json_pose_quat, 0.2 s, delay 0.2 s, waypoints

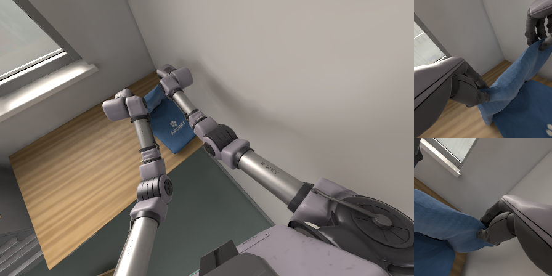R 800 -60 288, 36 8 -93, 88 30 36, 3, tips 14 40 124, 21 58 126, 5 57 125, -11 51 122, -29 51 110. L 734 110 287, 21 -14 -97, -98 -9 -20, 4, tips 14 -38 125, 21 -56 127, 5 -58 125, -12 -56 120, -29 -50 109. Base. Camera 209 -25 874, 32 -16 -93, -43 -90 0
{"right": {"position": [0.800, -0.060, 0.288], "rotation": [0.123, 0.575, 0.797, 0.140], "gripper": 0.003, "thumb": [0.014, 0.040, 0.124], "index": [0.021, 0.058, 0.126], "middle": [0.005, 0.057, 0.125], "ring": [-0.011, 0.051, 0.122], "little": [-0.029, 0.051, 0.110]}, "left": {"position": [0.734, 0.110, 0.287], "rotation": [0.022, -0.726, 0.676, -0.126], "gripper": 0.004, "thumb": [0.014, -0.038, 0.125], "index": [0.021, -0.056, 0.127], "middle": [0.005, -0.058, 0.125], "ring": [-0.012, -0.056, 0.120], "little": [-0.029, -0.050, 0.109]}, "base": [0.000, 0.000, 0.000]}

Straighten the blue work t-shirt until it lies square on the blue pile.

{"right": {"position": [0.802, -0.058, 0.291], "rotation": [0.123, 0.575, 0.797, 0.141], "gripper": 0.000, "thumb": [0.020, 0.077, 0.103], "index": [0.019, 0.035, 0.116], "middle": [0.005, 0.046, 0.120], "ring": [-0.010, 0.047, 0.120], "little": [-0.029, 0.052, 0.110]}, "left": {"position": [0.737, 0.112, 0.290], "rotation": [0.019, -0.724, 0.677, -0.126], "gripper": 0.000, "thumb": [0.021, -0.078, 0.103], "index": [0.019, -0.028, 0.114], "middle": [0.005, -0.049, 0.121], "ring": [-0.012, -0.054, 0.120]}, "base": [-0.003, -0.002, 0.000]}
